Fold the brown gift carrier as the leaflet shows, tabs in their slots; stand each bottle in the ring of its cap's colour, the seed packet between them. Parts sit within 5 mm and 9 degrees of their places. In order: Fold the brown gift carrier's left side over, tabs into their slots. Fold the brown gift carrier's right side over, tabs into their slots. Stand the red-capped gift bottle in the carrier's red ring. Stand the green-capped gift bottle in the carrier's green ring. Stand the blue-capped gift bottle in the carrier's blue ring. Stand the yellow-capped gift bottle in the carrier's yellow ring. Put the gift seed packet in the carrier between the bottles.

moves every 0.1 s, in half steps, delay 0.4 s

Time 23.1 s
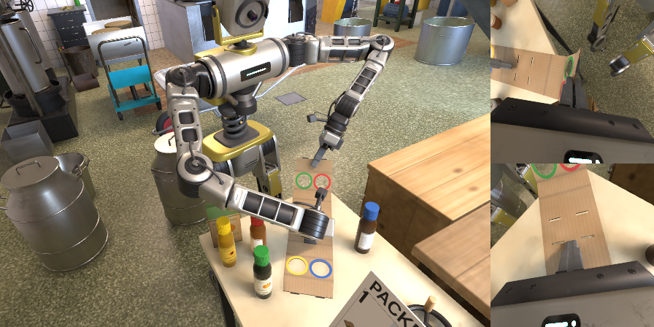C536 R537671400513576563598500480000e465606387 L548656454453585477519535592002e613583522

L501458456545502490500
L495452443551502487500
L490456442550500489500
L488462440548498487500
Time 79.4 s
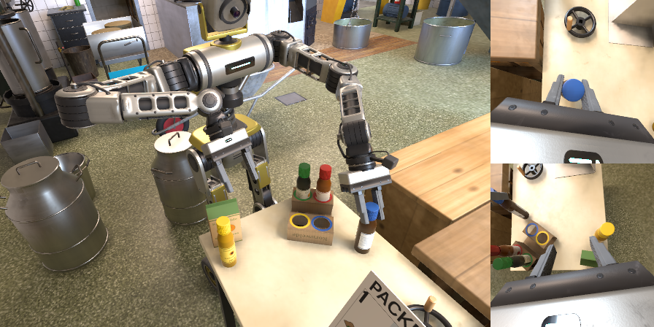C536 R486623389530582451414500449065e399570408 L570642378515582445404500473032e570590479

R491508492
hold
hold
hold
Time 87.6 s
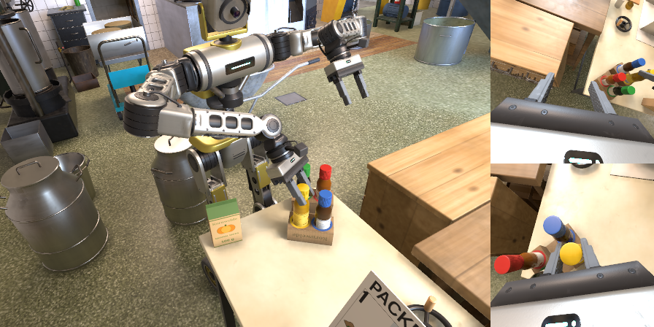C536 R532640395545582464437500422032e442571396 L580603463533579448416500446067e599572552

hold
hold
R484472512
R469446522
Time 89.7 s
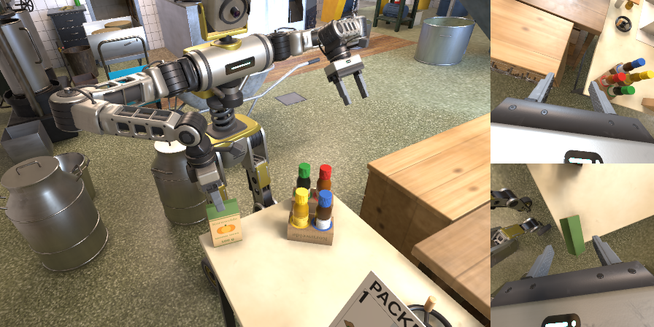C536 R473634396514599504526500404074e396571410 L580603464533579448416500446067e599572552

R506556501e515500490
R504552502500500500500e511510491
R505540503e511514491
R504524502e506510495
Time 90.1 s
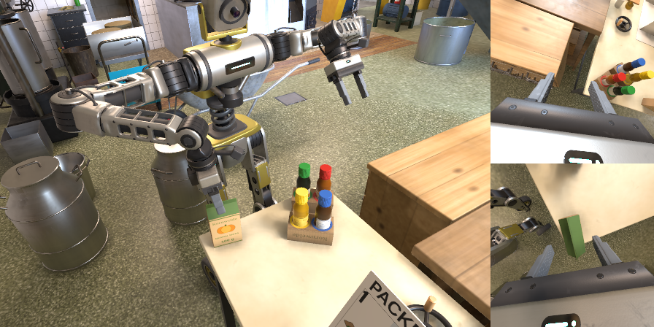C536 R474639396513599504526500404074e397571409 L580603464534579448416500446067e599572552

R501510502
R500504500
hold
R500500500500500500460
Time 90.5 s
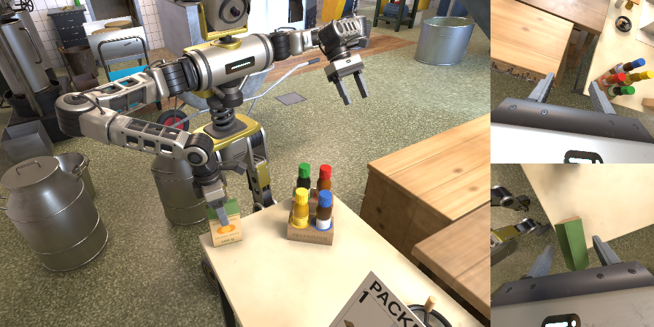C536 R475648396513599504526500404074e400573407 L580603464533579448416500446067e599572552

R500498500500500500460
R500498500500500500460
R500500500500500500490
R500500500500500500490
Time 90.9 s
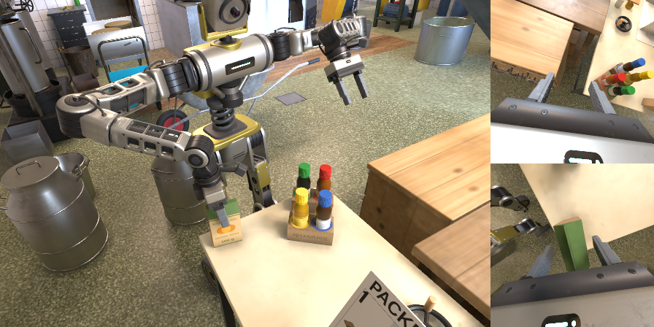C536 R475649396513599504526500404066e400574407 L580603464534579448416500446067e599572552

R500500500500500500490
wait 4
R500468500
R501436502
R511424507500504500500
R522432515500510500500
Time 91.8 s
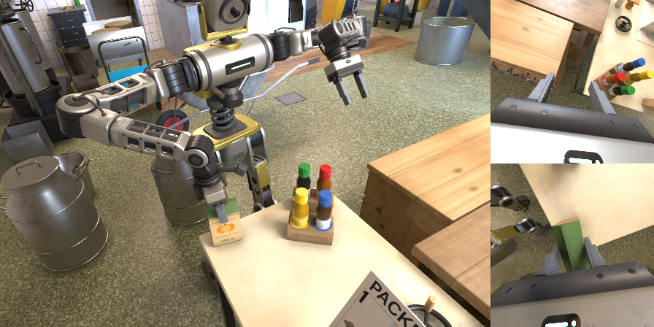C536 R475649396513599504526500404044e400574407 L580603464533579448416500446067e599572552

R544456526500518500500
R562480540500526500500
R577496552500534500500e575464469
R586502557500538500500
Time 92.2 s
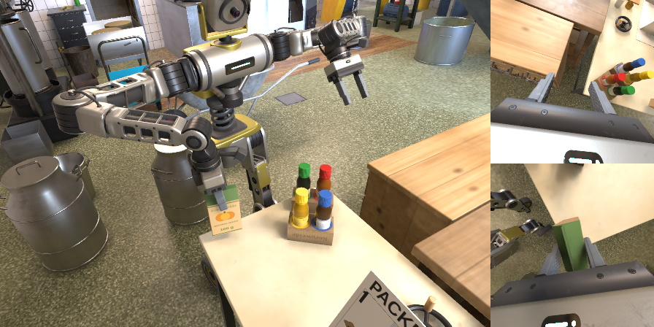C536 R477634398514599503523500403044e399571408 L580603464534579448416500446067e599572552

R588502556500538500500
R585502550502536499500
R583502531502526499500
R584502510500514500500
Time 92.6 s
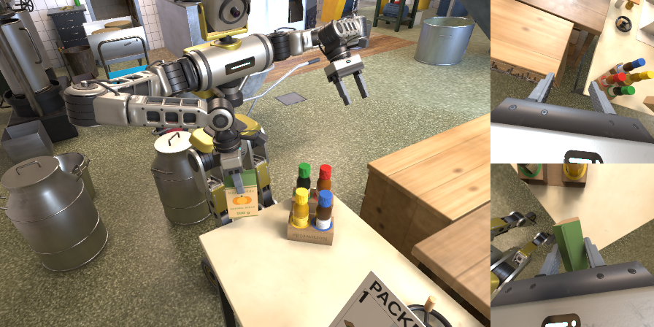C536 R493632408513599499499500400044e416564401 L580603464534579448416500446067e599572552

R585500494499506498500
R583498485
R583498480e573500508
R581500479e574500513
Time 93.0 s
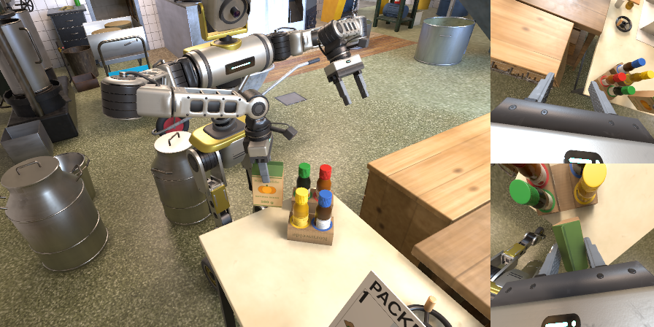C536 R512633415513599497479500402044e438561398 L580603464534579448416500446067e599572552

R573500483
R560498486
R535498490
R512498496
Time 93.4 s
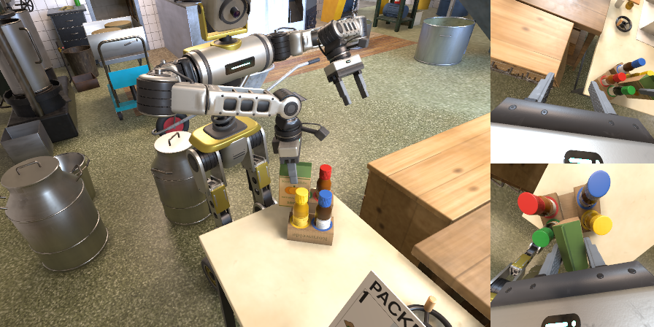C536 R531633412513599497478500402044e455561400 L580603464534579448416500446067e599572552

R502498499
hold
R500500500
hold
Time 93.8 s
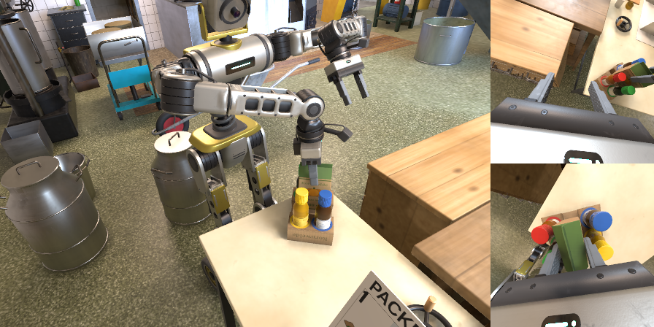C536 R539632410513599497478500402044e462562402 L580603464534579448416500446067e599572552

R500502500
R499510498
R497518500
R497522500500502500500
R499520498
R500512500
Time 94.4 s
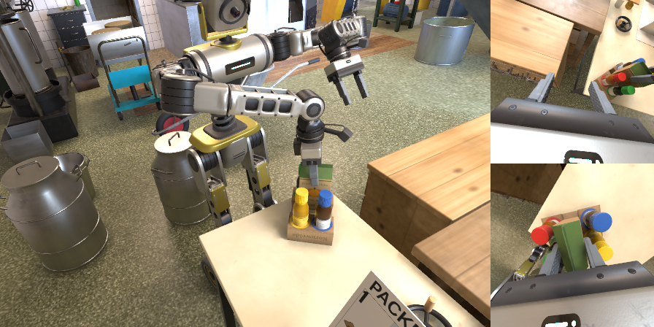C536 R539633410514599497479500402044e462563402 L580603464533579448416500446067e599572552

hold
hold
R500494500
R500486500
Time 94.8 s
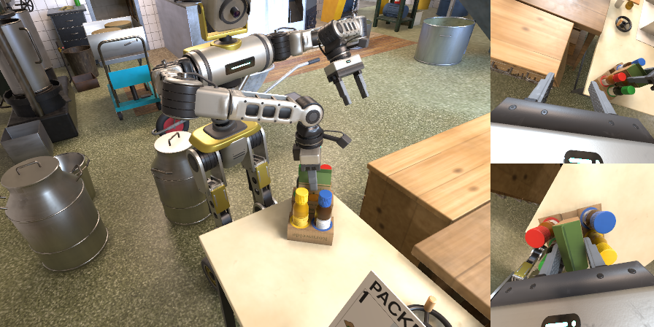C536 R539637410513599496478500403044e463564401 L580603464534579448416500446067e599572552

R501488502
R501498504
R501510502
R500516500
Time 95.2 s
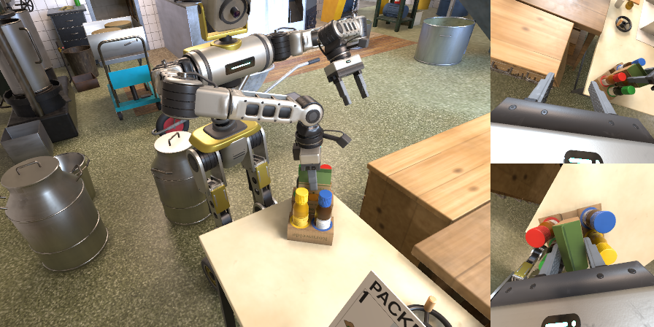C536 R539636410514599497478500403043e462564401 L580603463533579448416500446067e599572552

R500510500
hold
hold
R500520500
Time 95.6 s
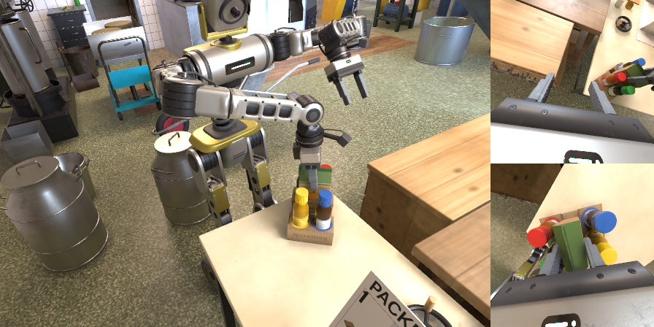C536 R539637410513599497478500403043e463565401 L580603464533579448416500446067e599572552

R500540500
R500542500
R500534500
R500524500
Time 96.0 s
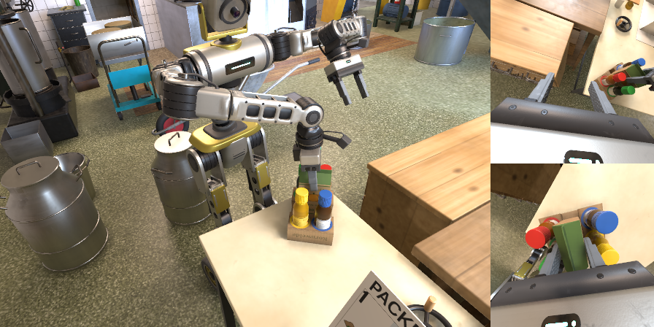C536 R539639410513599497478500403043e463566401 L580603464534579448416500446067e599572552

R500516500500500500510
R500508500500500500507
hold
hold
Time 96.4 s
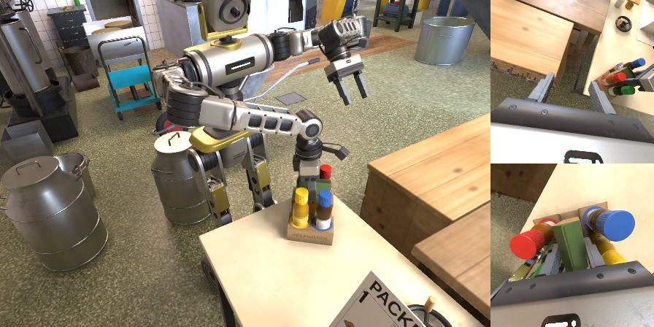C536 R539647410513599497478500403043e464570401 L580603464533579448416500446067e599572552

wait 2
R496464501
R491428502
R490412503
R490412503500500500512
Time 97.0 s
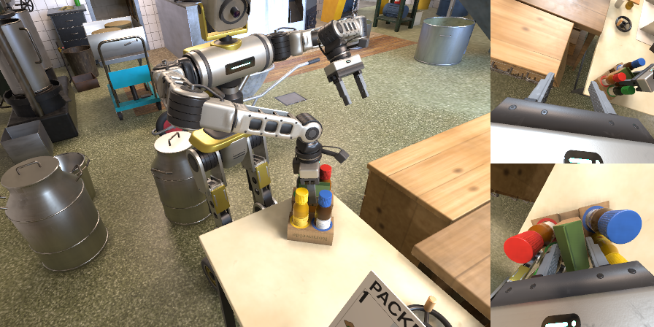C536 R539648410513599497478500402050e465570401 L580603464533579448416500446067e599572552

R482422509e475456504
R472436517501500502517e472460504
R463444521e466466502
R460450524
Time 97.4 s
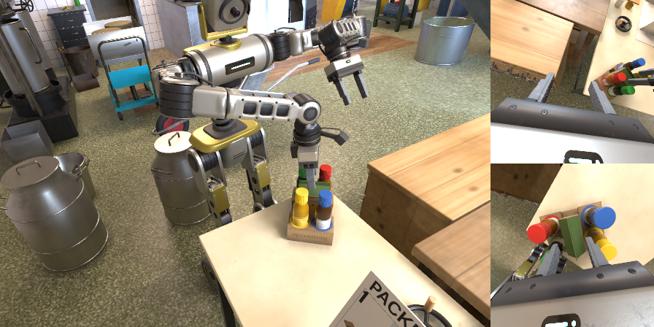C536 R537630411514599496478500403063e460562401 L580603464533579448416500446067e599572552

R474470516
hold
hold
R500502500
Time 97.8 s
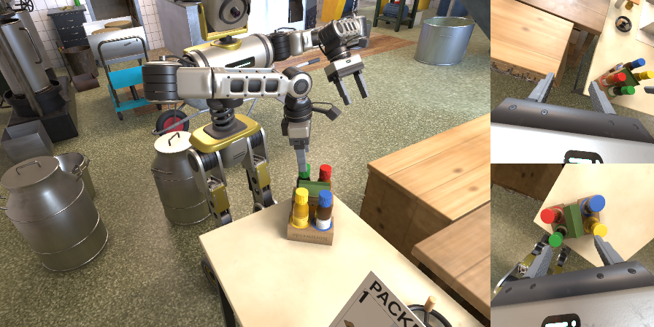C536 R530617415514599497478500403080e453554402 L580603464533579448416500446067e599572552

hold
R500500500
hold
hold
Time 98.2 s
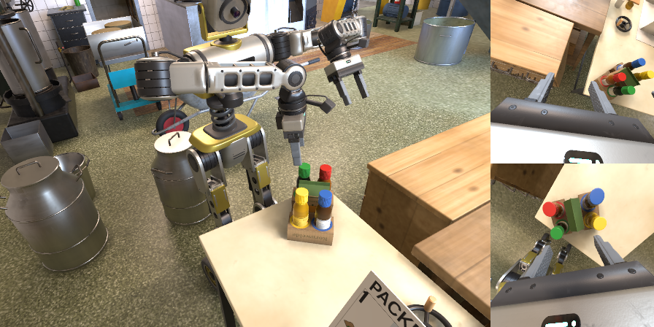C536 R529616416513599497478500403080e452553402 L580603464533579448416500446067e599572552

hold
hold
hold
hold
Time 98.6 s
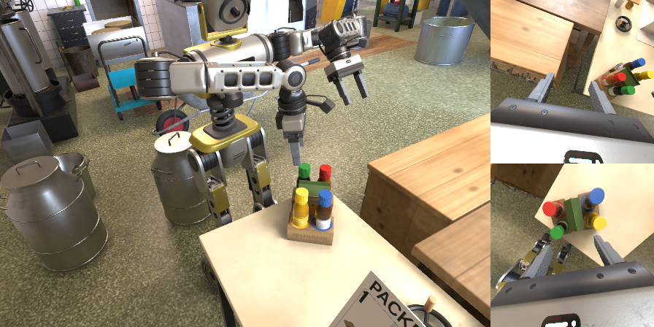C536 R529616416513599497478500403080e452553402 L580603464533579448416500446067e599572552

hold
hold
hold
hold
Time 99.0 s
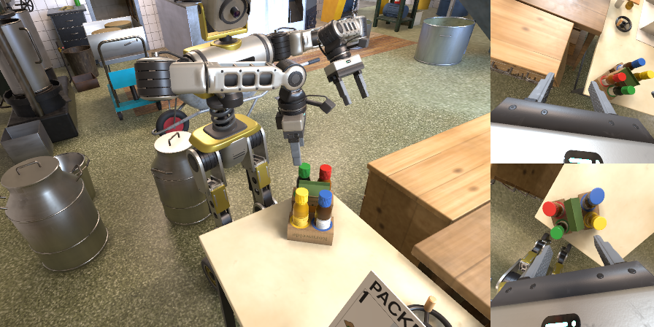C536 R529616416513599497478500403080e452553402 L580603464533579448416500446067e599572552

done
